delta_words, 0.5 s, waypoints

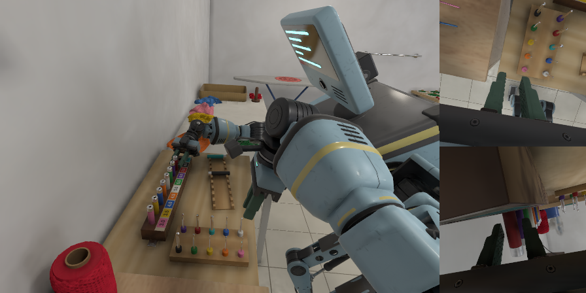R -155 501 826, -31 36 -88, 94 0 -33, 27. L 77 342 391, -26 97 1, 7 1 100, 21. Base. Camera 567, 2 45 89, 100 -4 0

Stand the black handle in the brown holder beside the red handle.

R right 51 up 13 away 30 tipaway 12 cw 11 tipright 16 L right 0 B500500500
